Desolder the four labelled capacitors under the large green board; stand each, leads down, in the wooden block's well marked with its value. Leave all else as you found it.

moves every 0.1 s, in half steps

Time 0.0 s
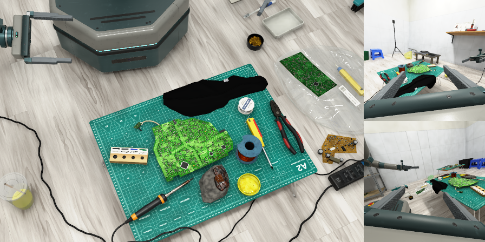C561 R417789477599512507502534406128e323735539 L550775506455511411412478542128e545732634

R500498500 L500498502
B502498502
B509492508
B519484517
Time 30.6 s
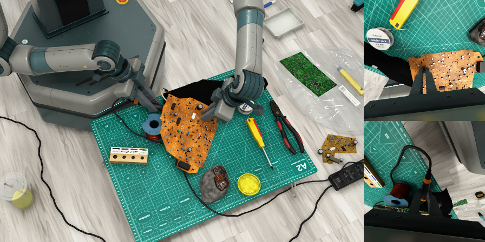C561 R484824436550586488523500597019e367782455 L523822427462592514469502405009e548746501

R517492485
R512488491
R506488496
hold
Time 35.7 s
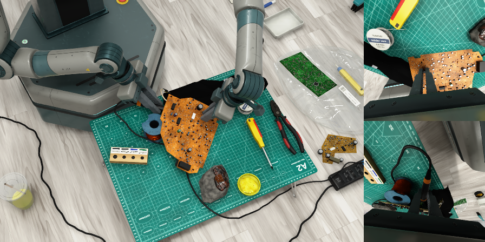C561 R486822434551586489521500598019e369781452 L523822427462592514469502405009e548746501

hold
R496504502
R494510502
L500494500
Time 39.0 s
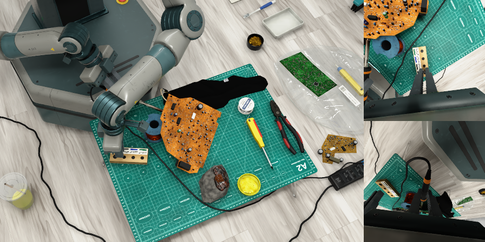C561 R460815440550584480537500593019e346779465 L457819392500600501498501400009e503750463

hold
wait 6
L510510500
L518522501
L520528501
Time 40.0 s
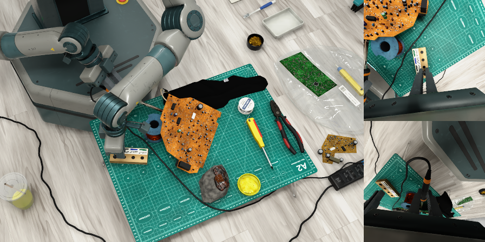C561 R460815440550584480537500593019e346779465 L459821392500600501497501400009e503750463

L514526501
L508522500498500500500
L504518500
hold
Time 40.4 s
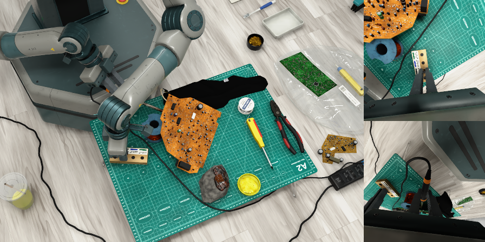C561 R460815440550584480537500593019e346779465 L460824392500600500497500400009e504751464

R500500502
hold
hold
hold
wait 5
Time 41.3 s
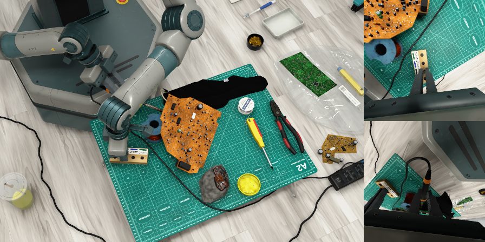C561 R460816440550584480537500593019e345779465 L460825392500600500497500400009e504751465

L500500502500500500511
hold
hold
L500498500
L500484500
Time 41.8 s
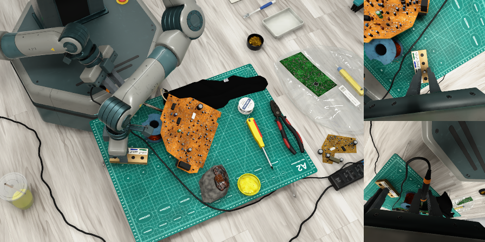C561 R460816440550584480537500593019e345779465 L460825392500600500497500400020e504751465

L500460500
L514434509500502504500
L535416526502506510500
L562410545503510518500
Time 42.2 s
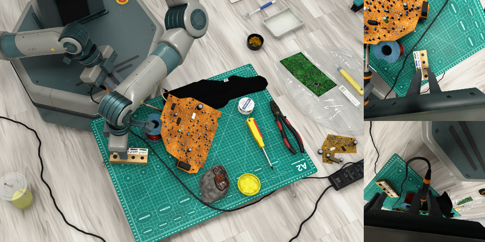C561 R460816440550584480537500593019e345779465 L462818393498600500497500400020e507750465

L585410562505516524500
L602420575507520528500
L614432584508520532500
L620448588508522532500
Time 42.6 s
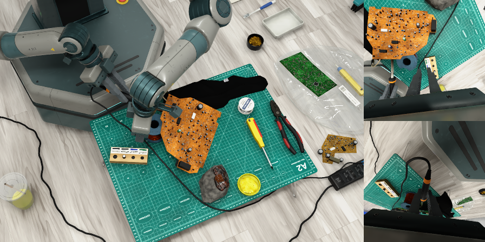C561 R460816440550584480537500593019e345779465 L475806403486599503488501401020e525748475

L626464588508520532500
L626480588506520532500
L626490584507518530500
L603506573505516524500
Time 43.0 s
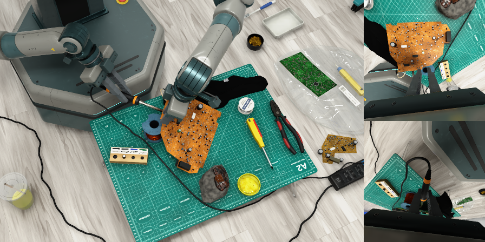C561 R460816440550584480537500593019e345779465 L494801416470595509477502403020e542746490

L567524553503512518500
L530534536
hold
hold
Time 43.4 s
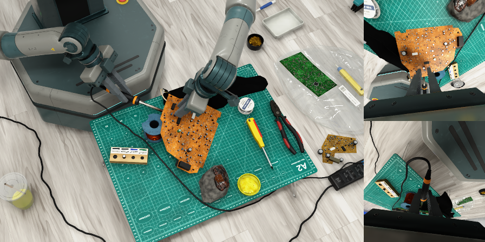C561 R460816440550584480538500593019e345779465 L502805423463592512472501404020e546746497

hold
hold
hold
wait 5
R506496496500502500500 L494514502502500500500
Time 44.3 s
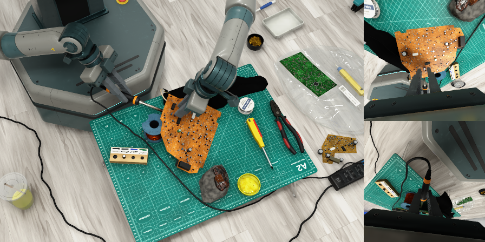C561 R460816440550584480537500593019e346779465 L502806423463592512472501404020e546746497

R514496493 L488528503
R521496489500504500500 L482540505
R521498489 L482540505
R514498491 L486530505
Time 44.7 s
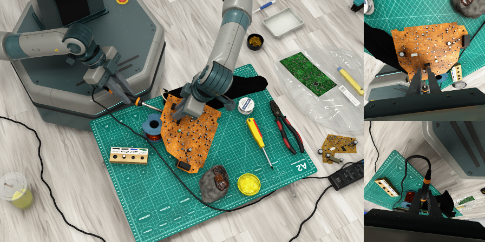C561 R463815438549584479539500592019e349780465 L500812423463592513472502404020e544748497

hold
R504498498
hold
hold
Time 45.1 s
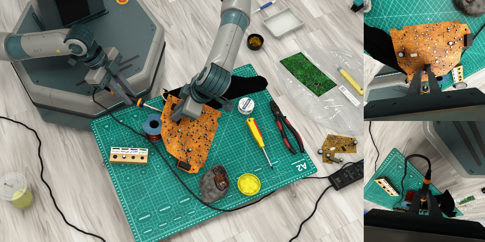C561 R464815438549584479539500592019e350780465 L499813424463592513472502404020e543749498

L500498500500500500480
hold
hold
hold
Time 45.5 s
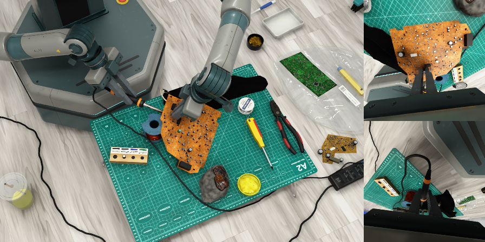C561 R464815438549584479539500592019e350780465 L499813424463592513472502404008e543749497

R500494500
R502488500
R504486500
hold
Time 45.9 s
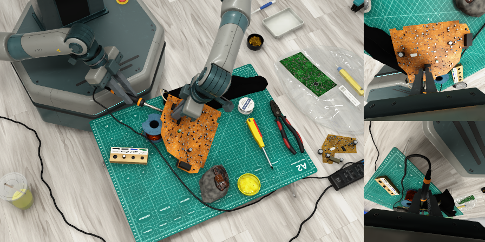C561 R464814438549585479539500592019e350781465 L499813424463592513472502404008e543749498

hold
hold
hold
hold
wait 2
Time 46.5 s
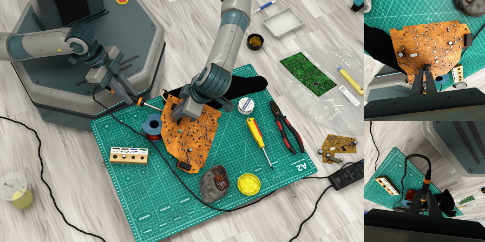C561 R465814438549585479539500592019e351781465 L500813424463592513472502404008e543749497

R500496500
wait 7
R500496502
R502496506
R504496510
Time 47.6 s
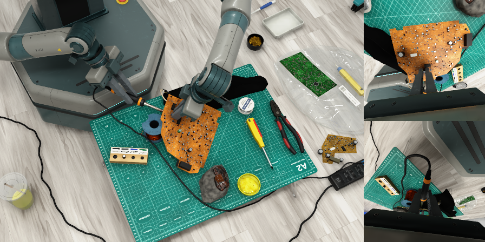C561 R465814438548585479539500592019e352781465 L500813424463592513472502404008e543749497

hold
hold
hold
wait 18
R498496498
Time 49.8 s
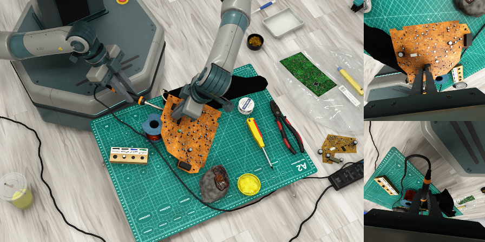C561 R465814439548585479539500592019e352781466 L500813424463592513472502404008e543749497

R496496492
R496496490
hold
hold
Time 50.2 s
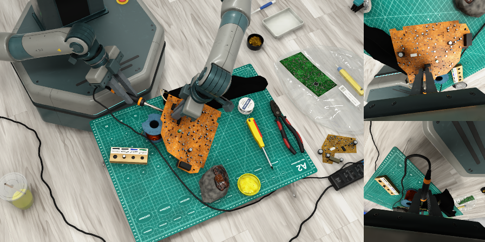C561 R465814438549585479539500592019e351781464 L499813424463592513472502404008e543749498

hold
hold
hold
hold
hold
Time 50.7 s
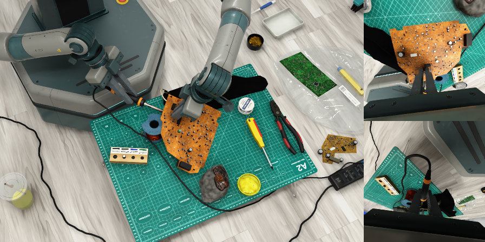C561 R465814438549585479539500592019e351781464 L500813424463592513472502404008e543749498

R498502500
R494508502
R494512502 L500496500
L502494500
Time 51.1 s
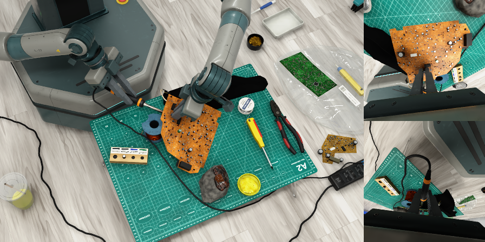C561 R464815438549584479539500592019e350781465 L500813424463592513472502404008e543749498

L502492500
L504490498
L502490498
hold
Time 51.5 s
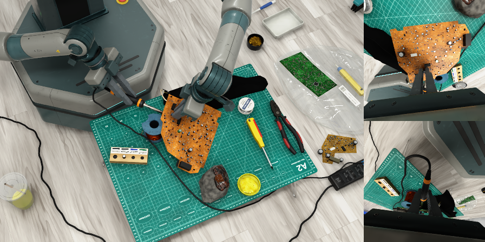C561 R464816438549584479539500592019e350780465 L500812423463592513472502404008e544749497

L500494500
hold
hold
R475496513
R449492524
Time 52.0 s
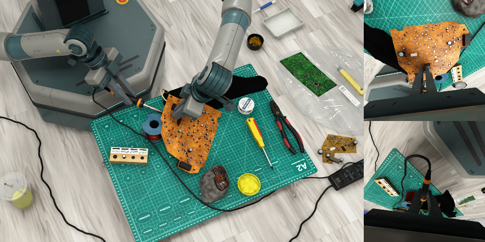C561 R464816438549584479539500592019e349780465 L500812423463592513472502404008e544749497

R414484532500496500500
R395472527500492502500
R402452491502484510500
R424430452503476518500
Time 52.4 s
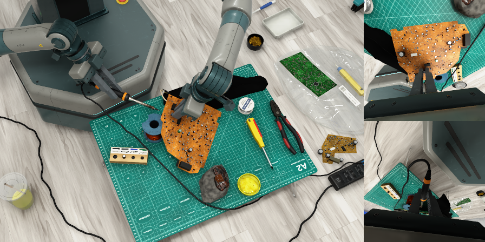C561 R450813442549585481536500593019e335776465 L500812423463592513472502404008e544749497

R446414417505470524500
R457406400505466526500
R461402394505464526500
R463402390505462526500e541444308
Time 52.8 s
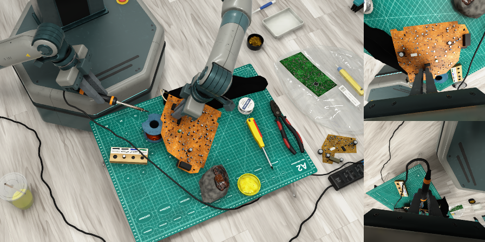C561 R443800428541591490520502598019e338773442 L500812423463592513472502404008e544749497

R470404384503462526500e534414291
R478408379503460524500e523380279
R488414373501460522500e518356285
R498422368501460520500e523362319 L502494500
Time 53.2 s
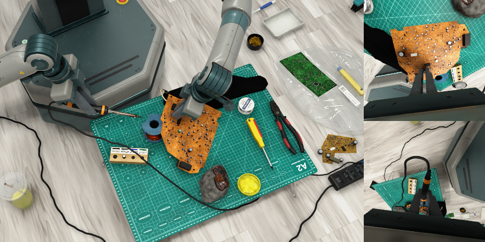C561 R439786411530595499499502600019e342758410 L500812423463592513472502404008e544749497

R513430364499458516500e533378357 L506472494500500498500
R523436361499458514500e540384382 L505448484498498496500
R533442361497458512500e549396400 L472442461497492486500
R535446360496458510500 L431450437495486476500e455498430
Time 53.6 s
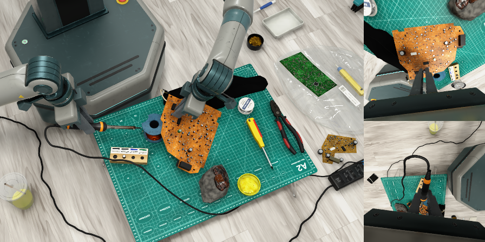C561 R442777390521598505476501597019e348740389 L500806421465593512473502404008e545747496

R539452358496458508500 L392466415494480466500
R539464358498458506500 L373480404492476462500
R539492364500460500500 L367502399490474461500
R538526376504464492500 L369522398490476461500
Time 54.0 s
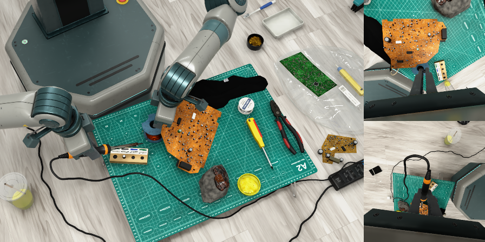C561 R447772369516598509456499590019e357729380 L483803408481598506484503401008e532748480

R531570403507476482500 L377546402490478465500
R523606429511486475500 L390562411491480470500
R516632459514496469500e490570546 L421572434493486478500
R511644477516502467500 L454574462
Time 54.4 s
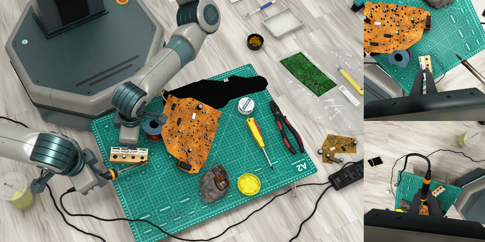C561 R452784356525595517446499584019e360732381 L466811394497600502496502400008e512748465

R507648486518504467500 L481556483
R504644492518506469500 L494534496
R504626494515506473500
R502604498511506479500 L500504502498500500500
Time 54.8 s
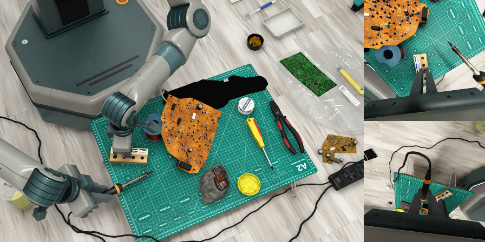C561 R453805354540588526447499585019e359742389 L464818392500600501497501400008e507749464

R500568498507504486500 L500500502
hold
R500514502500502496500
hold
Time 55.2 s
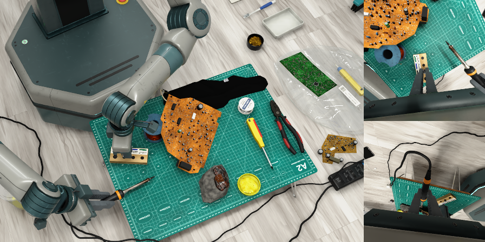C561 R453814353546584528448500585019e360746392 L464819392500600500497500400008e507749465

R500500502
hold
hold
hold
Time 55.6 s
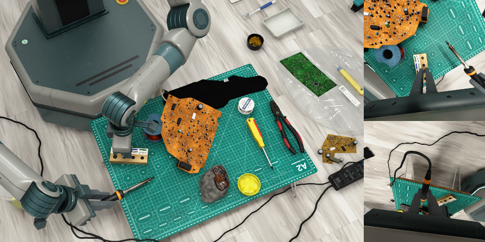C561 R453814353547584528448500586019e360746392 L464819392500600500497500400008e507749465

hold
hold
hold
R502496502
hold
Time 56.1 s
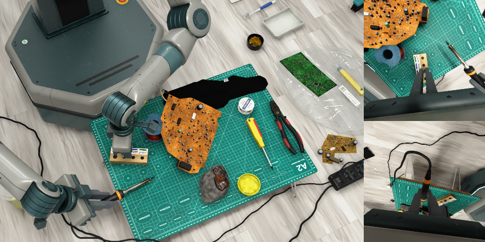C561 R453814353547584528448500586019e360746392 L464819392500600500497500400008e507749465

hold
L512510501
L522522501
R500496500 L524528503
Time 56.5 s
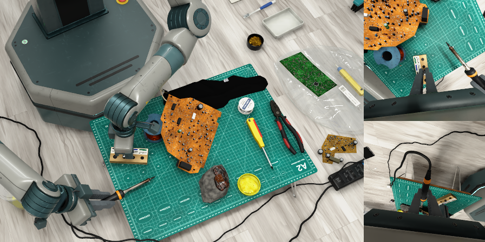C561 R454814353547584528448500586019e360746392 L465820392500600500497500400008e508750465

L518526503
L510522502
L506518500
hold
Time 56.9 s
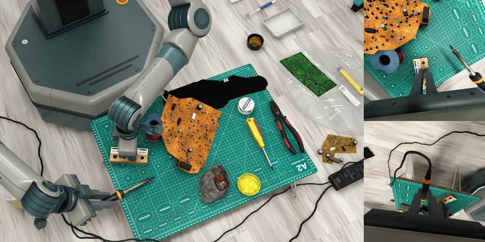C561 R453814353547584528448500586019e360746392 L467824392500600500497500400008e508750466

hold
hold
hold
R511502525502496498500 L500498502500500500512
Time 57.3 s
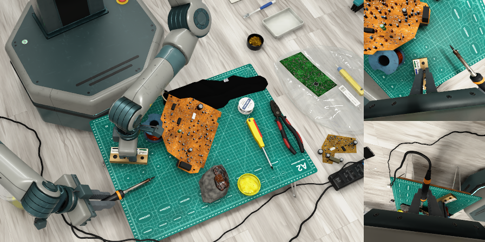C561 R453814353547584528448500586019e360746392 L467825392500600500497500400010e508751466

R524508547502494496500 L500494502
R537516572504490494500 L500472502
R544520584504490492500 L504446502500500502500
R548520590506488492500 L527418513502504508500
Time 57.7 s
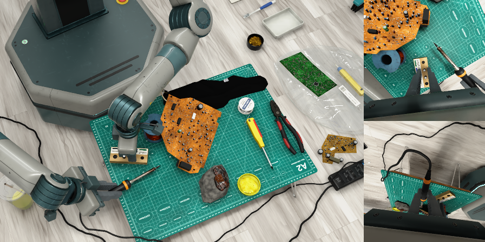C561 R459817363548582531445500583019e361749394 L467821392500600500497500400020e509750466

R548520592506488492500 L557402527503510518500
R547522594506488492500 L588402542507518526500
R548522592506488492500 L610410551508522534500
R544520588504488492500 L627430558508524538500
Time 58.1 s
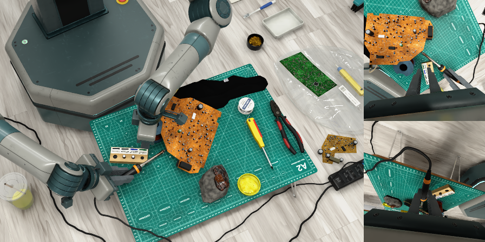C561 R466821377548579537440500580019e363754399 L480807398487599503489502401020e522747471

R538516578504490492500 L639454561508524540500
R527510555 L643480561508524538500
R514506533502496496500 L635502557508522534500
L600524547505516526500
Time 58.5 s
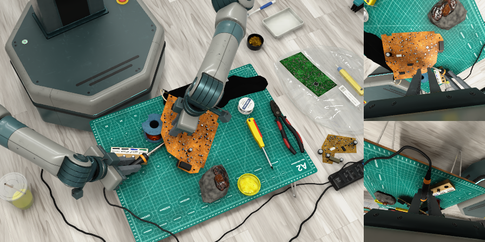C561 R470823385549577540437500577019e365758402 L500804406469594510476503403020e538743481

L558538535503510518500
L525536523
hold
hold
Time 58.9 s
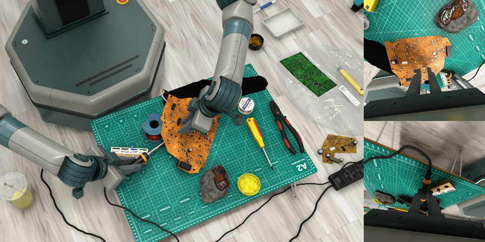C561 R470823385549577540436500577019e365758403 L505809410463592512473502404020e541744486

hold
hold
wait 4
R509494512498504502500 L494514502
R515492521498506504500 L488530503
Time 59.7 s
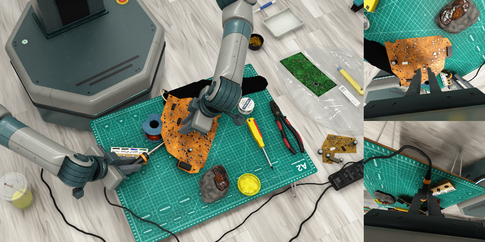C561 R470823385549577540437500577019e365758403 L506809410464592512473502404020e541744486

R515492523498506504500 L484542505
L484542507
L488530505
R502498504
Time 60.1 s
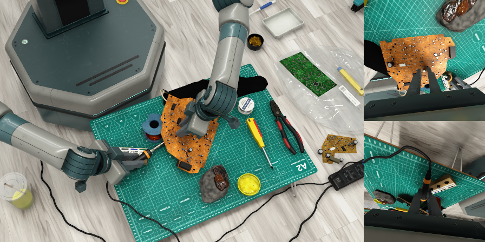C561 R472822388549578538439500579019e365758404 L503815411464592512473502404020e539747486

hold
hold
L500498500500502500480
hold
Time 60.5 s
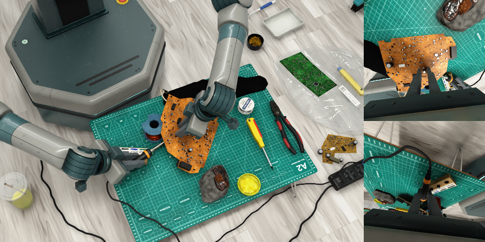C561 R472822388549578538439500579019e365759404 L503816411464592512473502404009e539747486

hold
hold
hold
R502494500
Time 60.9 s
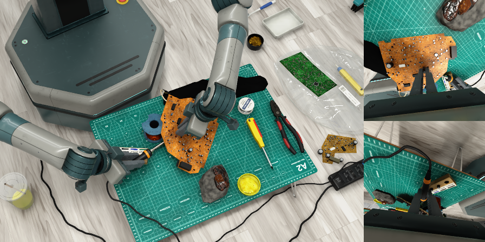C561 R472822388549578538439500579019e365759404 L503816411464592513472502404008e538747486

R504490500
R504488500
hold
hold
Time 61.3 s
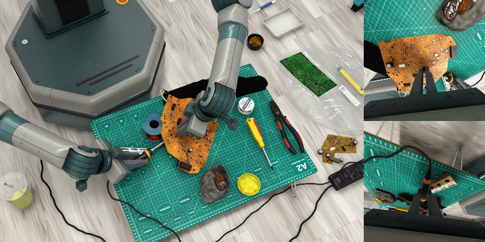C561 R473821388549578538439500579019e366758403 L503816411464592513472502404008e538747486

hold
hold
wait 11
R502496506
R504496510
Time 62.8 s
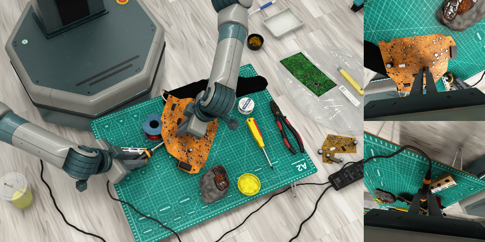C561 R473821388549579538439500579019e366758403 L503816411464592513472502404008e538747486

hold
hold
hold
hold
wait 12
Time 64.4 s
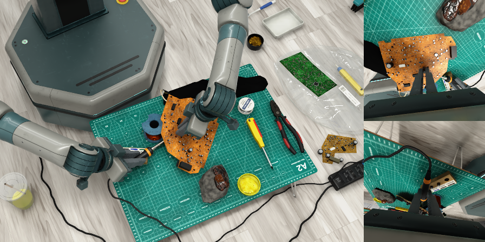C561 R473821389549579538439500579019e366759404 L503816411464592513472502404008e538747486

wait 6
R498498496
R496498492
hold
R498496494
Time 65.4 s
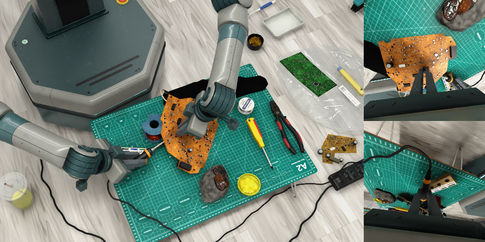C561 R473821388549578538439500579019e366758403 L503816411464592513472502404008e538747486

hold
hold
hold
L498500502
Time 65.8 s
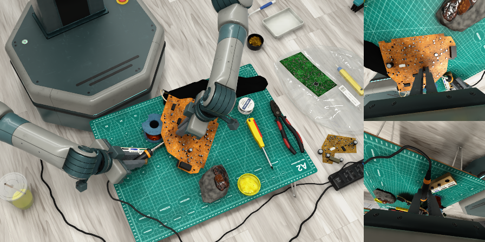C561 R473821388549579538439500579019e366758403 L503816411464592513472502404008e539747486

hold
R500498502500502498500
R498504502
R494510502 L500496502
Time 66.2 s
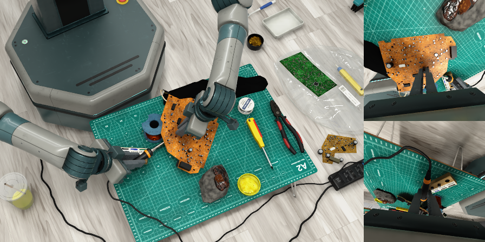C561 R473821388549578538439500579019e366758403 L503816411464592513472502404008e538747486

R494510502 L500494500
L502492500
L502492500
L502490500
